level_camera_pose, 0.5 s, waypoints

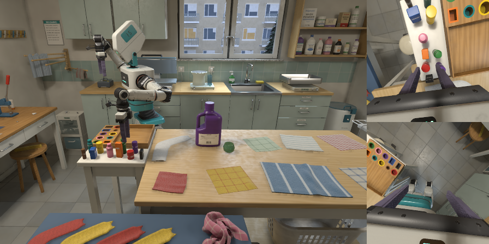R -641 295 1791, 0 100 0, -49 0 87, 128. L -327 555 1150, 0 100 0, 8 0 100, 53. Base. Camera 681, 0 37 93, 100 0 0
R340574698500600500451500587128 L418639538500600500508500600053 B500500500

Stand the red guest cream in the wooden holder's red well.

L424646534501600500501500600053
